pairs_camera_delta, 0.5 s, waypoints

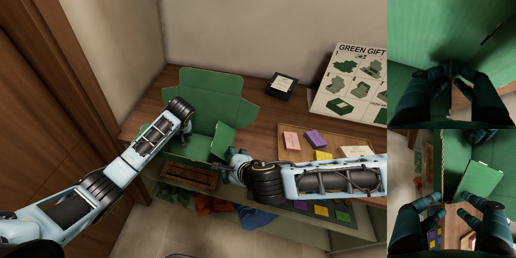R 120 113 589, -13 1 99, 19 -98 4, 34, tips 18 -26 129, 19 25 129, -19 18 128, -19 -18 128. L -58 17 746, -9 32 94, -98 15 -14, 0, tips 17 6 130, 19 -7 129, -19 -14 131, -19 13 132. Base. Head 10 50. Camera 1426, 0 -64 -77

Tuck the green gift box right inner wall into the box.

R: position x=-14 y=-20 z=+14 rotation rx=-4.2 ry=-3.5 rz=-22.2 grip=-9 thumb thumb_x=+0 thumb_y=+6 thumb_z=+1 index index_x=+0 index_y=-6 index_z=-1 middle middle_x=+0 middle_y=+0 middle_z=+1 ring ring_x=+0 ring_y=+1 ring_z=+1 | L: position x=+1 y=+12 z=+11 rotation rx=-0.6 ry=+0.0 rz=+0.0 thumb thumb_x=+1 thumb_y=-22 thumb_z=-11 index index_x=+0 index_y=+31 index_z=-22 middle middle_x=+0 middle_y=+0 middle_z=+0 ring ring_x=+0 ring_y=+1 ring_z=+0 | base forward=+0 left=+0 turn_left=+0.0
